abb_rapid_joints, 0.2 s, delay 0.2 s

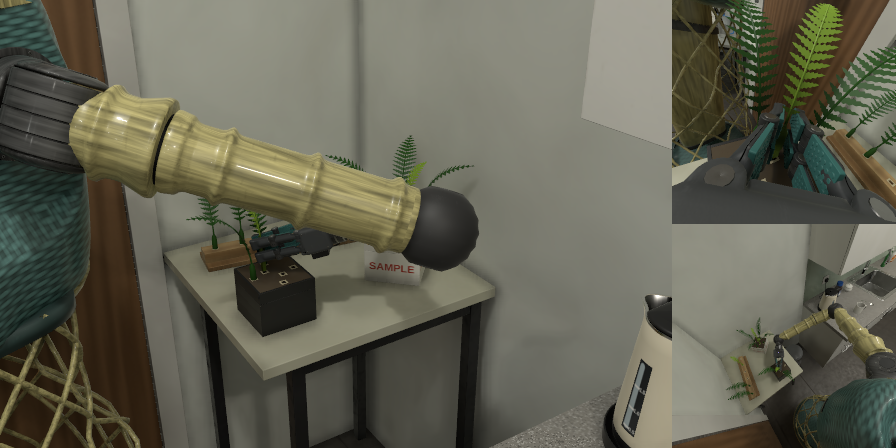R joints 62 52 86 100 -33 -67 75, 539 -91 157, -56 77 -30, 82 58 -3, 11. Torso joints 835. Base. Camera -433 -1130 893, 68 59 -44, 64 -76 -3
MoveAbsJ [62.3,51.5,85.8,100.4,-33.4,-67.3,75.1], vmax, fine, tool0;
g_MoveTo 11.2;
Set_torso [834.8];
Set_base [0.0,0.0,0.0];

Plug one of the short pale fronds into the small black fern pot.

MoveAbsJ [61.7,51.1,85.4,99.5,-33.2,-67.2,73.8], vmax, fine, tool0;
g_MoveTo 0.0;
